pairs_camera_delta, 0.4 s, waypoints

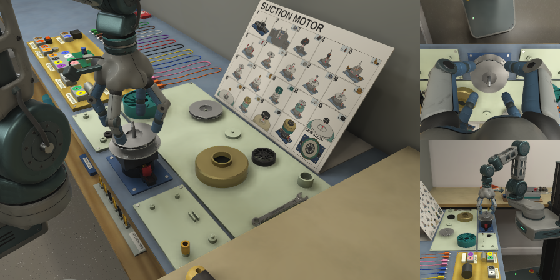R -163 -37 779, -1 81 58, 20 -57 80, 86, tips 0 -53 157, 53 0 157, 0 53 158, -53 0 157. Base. Camera 1349, 1 -81 -58

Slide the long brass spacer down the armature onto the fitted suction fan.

position x=+0 y=-13 z=-9 grip=-23 thumb thumb_x=+0 thumb_y=+12 thumb_z=+0 index index_x=-12 index_y=+0 index_z=+0 middle middle_x=+0 middle_y=-12 middle_z=+0 ring ring_x=+12 ring_y=+0 ring_z=+0 | base forward=+0 left=+0 turn_left=+0.0
